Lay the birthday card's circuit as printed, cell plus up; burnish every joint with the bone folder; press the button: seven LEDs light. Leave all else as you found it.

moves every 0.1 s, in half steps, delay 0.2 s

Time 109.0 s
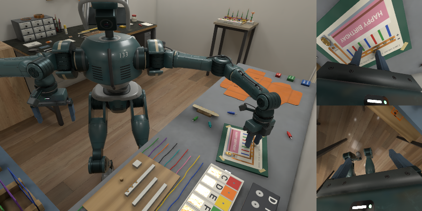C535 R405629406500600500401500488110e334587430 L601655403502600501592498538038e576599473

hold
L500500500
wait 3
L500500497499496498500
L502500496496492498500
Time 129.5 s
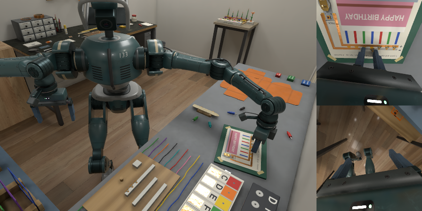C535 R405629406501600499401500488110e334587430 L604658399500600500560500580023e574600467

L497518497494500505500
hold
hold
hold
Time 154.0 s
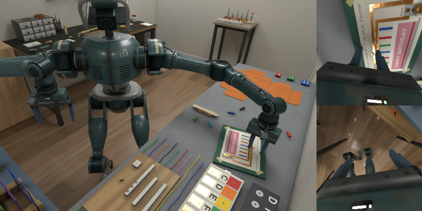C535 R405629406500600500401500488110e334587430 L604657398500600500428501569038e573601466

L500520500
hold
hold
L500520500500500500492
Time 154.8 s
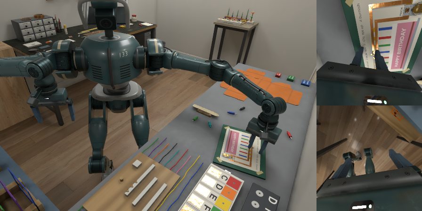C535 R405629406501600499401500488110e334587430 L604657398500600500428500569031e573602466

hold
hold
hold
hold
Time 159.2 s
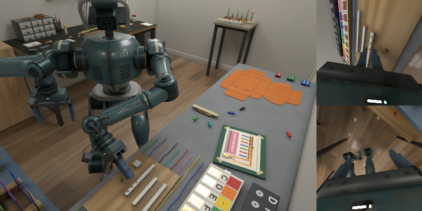C535 R405629406500600500401500488110e334587430 L480650358561564453454576545014e510600421

L516520497
L512514496
L509506495
L507502497
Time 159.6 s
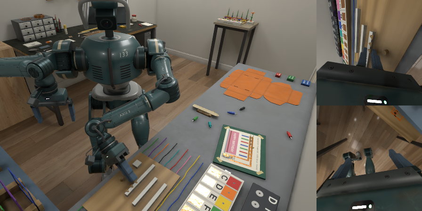C535 R405630406500600500401500488110e334587430 L482653358561564453454577544014e511601421

L506500498
hold
hold
hold
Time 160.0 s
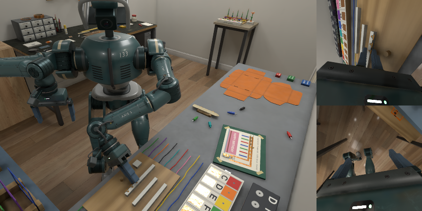C535 R405629406500600500401500488110e334587430 L484654357561564453454577544014e512602421

hold
L497498500
L497494500
L500492500
L501492502
L500490500
L500478500
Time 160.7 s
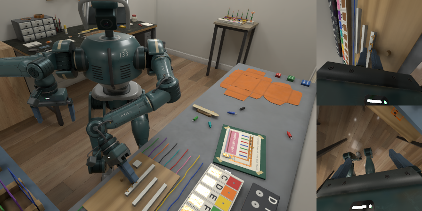C535 R405630406500600500401500488110e334587430 L484653357561564453454577544014e512601421

L504468502501500502493
L527468509503506503500
L554476516505512506500e579470519
L580488523508516509500
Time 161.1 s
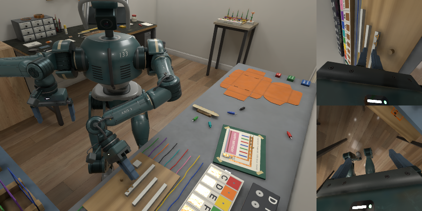C535 R405630406500600500401500488110e334587430 L484649357561564453454577545013e513599421

L595494526509518511500
L603498530509518511500
L602500531510518510500
L602502531510518510500e603492574
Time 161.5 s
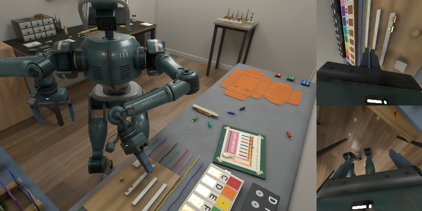C535 R405630406500600500401500488110e334587430 L499645362552570450455572553005e534595427

L601500530510518510500
L601500530510518510500
L602500531510518510500
L602500531511518507500
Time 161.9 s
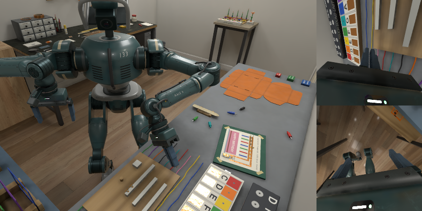C535 R405629406500600500401500488110e334587430 L520645368539577449458564564005e556593443

L605500531511518507500
L603500530512518508500e544498587
L603498530512518508500
L601498530512520506500
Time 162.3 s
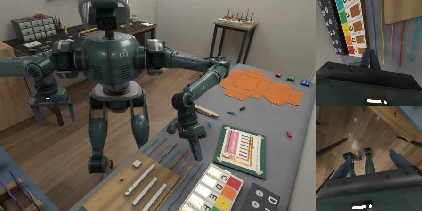C535 R405630406500600500401500488110e334587430 L542646375528582451464556574005e571595462

L602500531512520506500
L605500531512518506500
L603500533512518506500
L602500531512520506500
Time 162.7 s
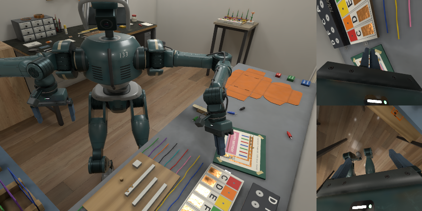C535 R405629406500600500401500488110e334587430 L564645381517588455472548583005e577596477

L601504530512520503500
L591514527512518503500
L573522524512516503500e498498491
L548526515510514502500e497496487
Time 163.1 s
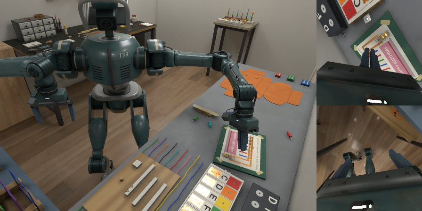C535 R405629406500600500401500488110e334587430 L586646388507592462482539591005e578597483

L526526507506510501500
L510518502
hold
hold
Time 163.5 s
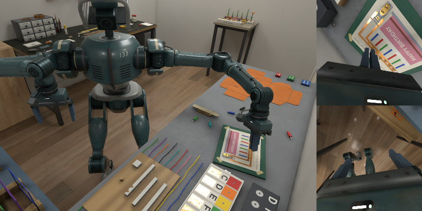C535 R405630406500600500401500488110e334587430 L597651391501595468491532594005e578597481

hold
hold
hold
hold
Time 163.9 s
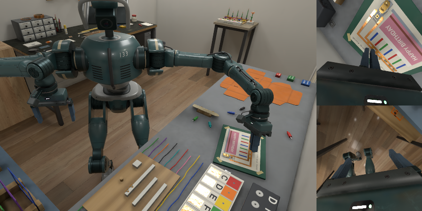C535 R405630406500600500401500488110e334587430 L597652391502595468491532594005e578597481

hold
hold
hold
hold
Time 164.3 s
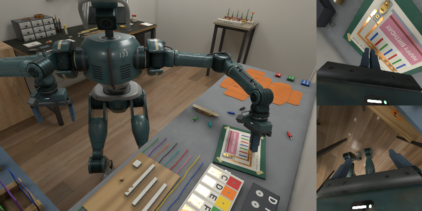C535 R405629406500600500401500488110e334586430 L597652391502595468491532594005e578597481

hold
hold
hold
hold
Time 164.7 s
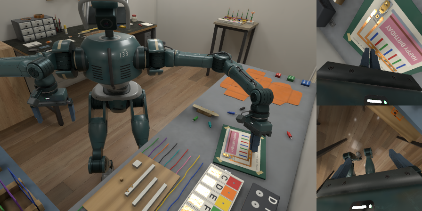C535 R405629406500600500401500488110e334586430 L597652391502595468491532594005e578597481

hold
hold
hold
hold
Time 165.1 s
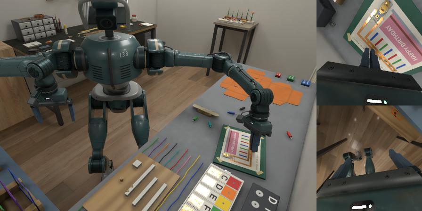C535 R405629406500600500401500488110e334586430 L597652391502595468491532594005e578597481

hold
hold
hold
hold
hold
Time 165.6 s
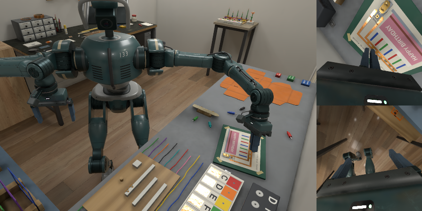C535 R405630406500600500401500488110e334586430 L597652391502595468491532594005e578597481

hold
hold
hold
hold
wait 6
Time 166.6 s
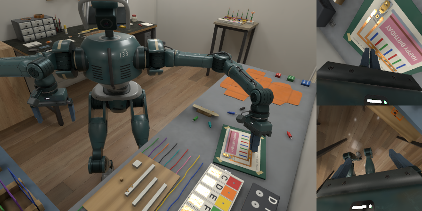C535 R405630406500600500401500488110e334586430 L597652391502595468491532594005e578597481

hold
L498510501503500500500
L498518504506502501500
L498518507511502501500
L498512510517500502500
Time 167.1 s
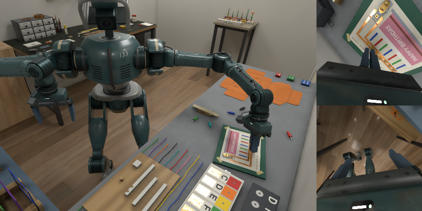C535 R405629406500600500401500488110e334586430 L597653392502595470491530595005e578598481

L496508511520500502500
L497506512522500502500
L498504514522500502500
L497502512521500501500
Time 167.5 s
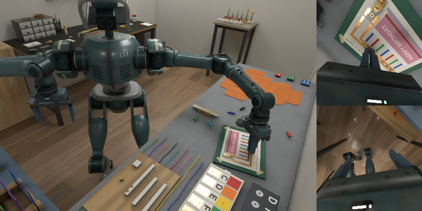C535 R405630406500600500401500488110e334586430 L596655394500598481491519598005e577598477

L496500511516500500500
L499500508511500501500
hold
L498500501
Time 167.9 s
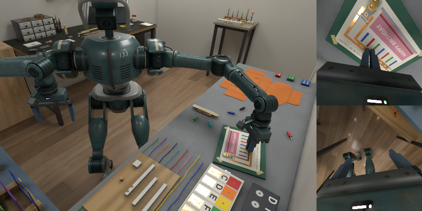C535 R405630406500600500401500488110e334586430 L596656396499600495491505599005e575597471

hold
hold
hold
hold
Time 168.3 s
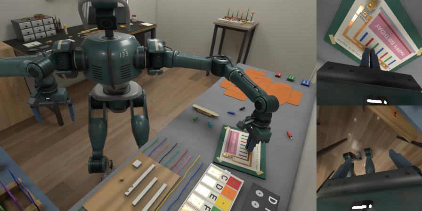C535 R405629406500600500401500488110e334586430 L596656397499600496491503600005e575597470

hold
L501502502504500499500
L501506504507500499500
L499506506506500501500
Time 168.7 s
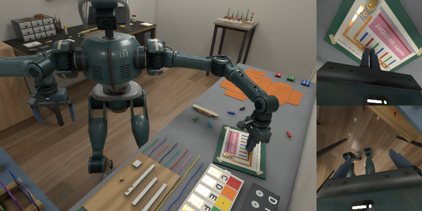C535 R405629406500600500401500488110e334586430 L596656397499600497491503600005e575597470

L501506507
L501504504
hold
L498502501
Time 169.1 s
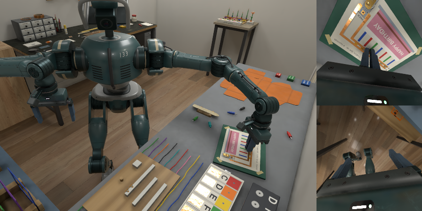C535 R405629406500600500401500488110e334586430 L596657398499600500491500600005e574597469

hold
L501504502
hold
L500504500
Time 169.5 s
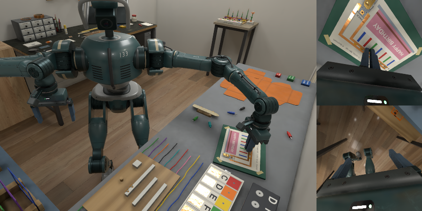C535 R405629406500600500401500488110e334586430 L596657398499600500491500600005e574597469

L500506500
hold
hold
L500490500500498500510
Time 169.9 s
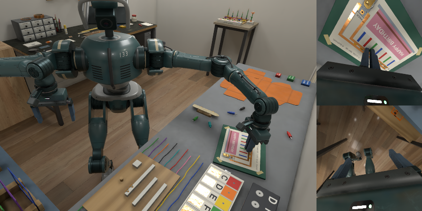C535 R405629406500600500401500488110e334586430 L596657398499600500491500600005e574597469

L497474500497496500500
L481452492490492498500
L460442486483488495500
L433454474481484495500e508486529
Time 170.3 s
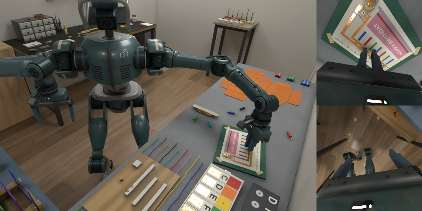C535 R405630406500600500401500488110e334587430 L595654398499600498489502599015e575597470

L411474466481482495500e504486517
L400490462482482494500
L402496464482484494500
L399500463482484494500
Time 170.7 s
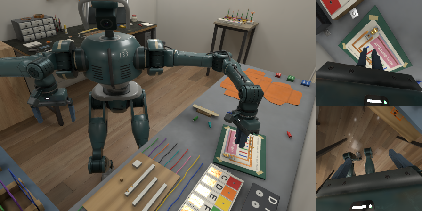C535 R405630406500600500401500488110e334587430 L580646392505599484478516596015e576594475

L398502462482484494500
L400502462484484493500
L400500462484484493500e480488452
L402500464484484493500e473486444
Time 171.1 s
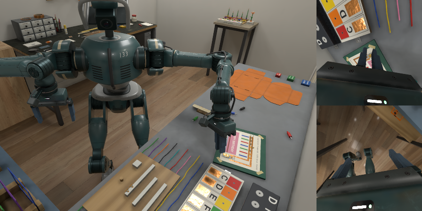C535 R405629406500600500401500488110e334587430 L559646384513595472468530590015e575593472

L402500464483484491500e465490433
L400502462484482490500e456492425
L402502464484482490500e445488421
L403502465485484491500
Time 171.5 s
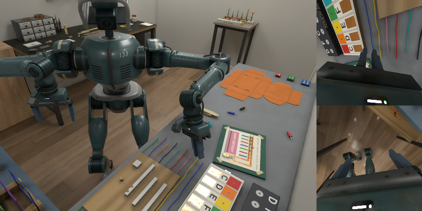C535 R405629406500600500401500488110e334586430 L538645376523590463461544581015e569591460

L402498464484484490500
L400500462486484488500
L402502464486484488500
L403500465486484488500
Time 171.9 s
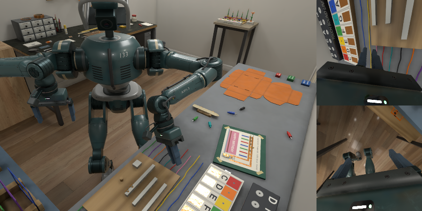C535 R405629406500600500401500488110e334587430 L517645369534583456455555570015e556590443

L404500464486484488500e392502438
L402502464487484487500e378504444
L406504465487484487500
L414508469487486487500
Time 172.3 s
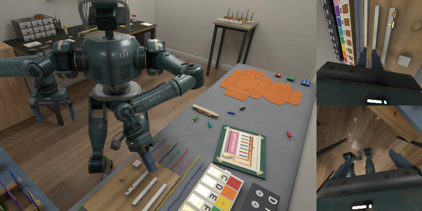C535 R405629406500600500401500488110e334587430 L496646361547575453453566558015e535590428

L429514475488486489500
L452520485492490491500
L475522492494494492500
L491514495
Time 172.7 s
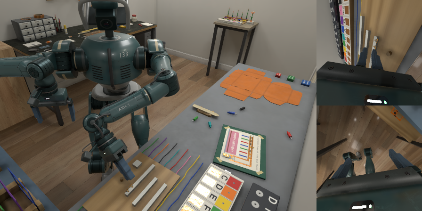C535 R405630406500600500401500488110e334587430 L479648355558566453453575547015e510594421

hold
hold
hold
hold
hold
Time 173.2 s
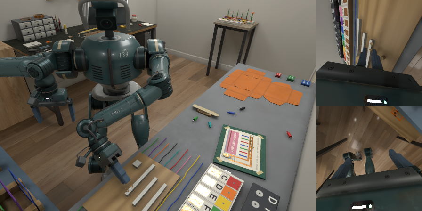C535 R405629406500600500401500488110e334587430 L477650354561564453454577545015e503597420

hold
L507510499500498500500
L513518500
L514518499
L512512498
L509508495
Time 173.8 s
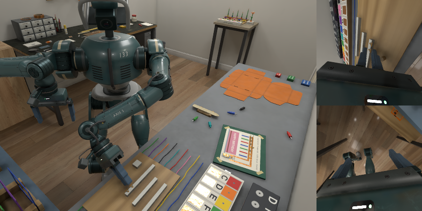C535 R405630406500600500401500488110e334587430 L479652354561564453454577544015e504598420

L506506495
L505502496
hold
hold
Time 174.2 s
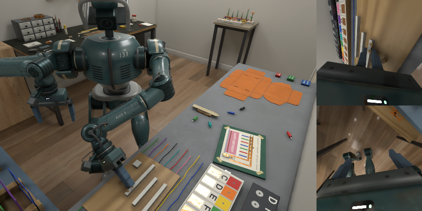C535 R405630406500600500401500488110e334587430 L480654353561564453454577544015e505599420

hold
L498498501
L498496501
L500494500
L500494500
L500492500
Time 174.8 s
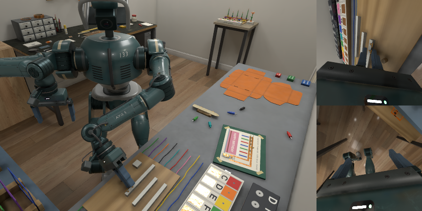C535 R405629406500600500401500488110e334587430 L480654353561564453454577544015e506599420

L500490500
L500478500
L504470502501502502493e512474503
L527468509503506503500
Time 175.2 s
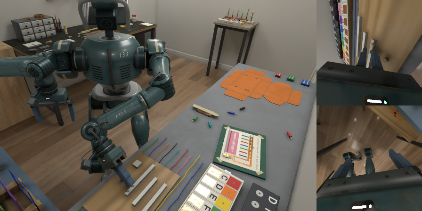C535 R405630406500600500401500488110e334587430 L480652353561564453454577544015e506598420

L557476516505512506500
L582488522508516509500
L595494526509518511500
L601498530509518511500e620482547
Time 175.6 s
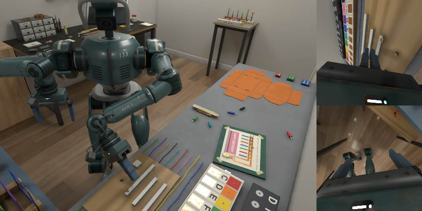C535 R405630406500600500401500488110e334587430 L486646355557566452454575548006e515593422

L602500531510518510500e613482558
L603500530510518510500
L603502530510518510500
L601500530510518510500
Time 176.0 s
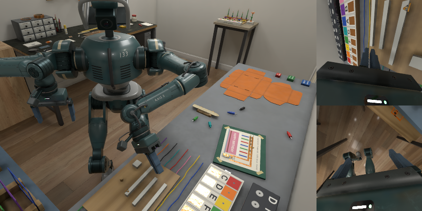C535 R405629406500600500401500488110e334587430 L507645361545573449456568559006e541589432

L601500530511518507500
L603500530511518507500e570504585
L603500530512518508500e560502585
L603498530512518508500e551506582
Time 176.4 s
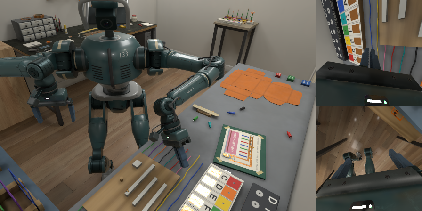C535 R405630406500600500401500488110e334587430 L529645367533580450461560569006e561590448

L601500530511518507500e541510577
L603500530511518507500
L603500530512518506500
L603500530512520506500
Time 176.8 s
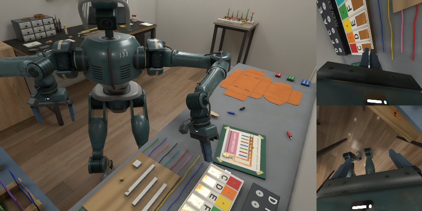C535 R405630406500600500401500488110e334587430 L550645374522585453467552579006e572591466

L603500530512520506500
L605502531514518504500
L599504531514518504500
L589512528512520503500e501500504
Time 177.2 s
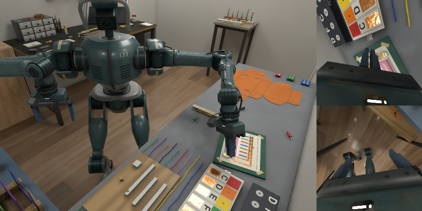C535 R405629406500600500401500488110e334587430 L573645380511590458477543587006e577594477

L577522523512518503500
L550526514510514502500
L523528507506510501500
L508518501
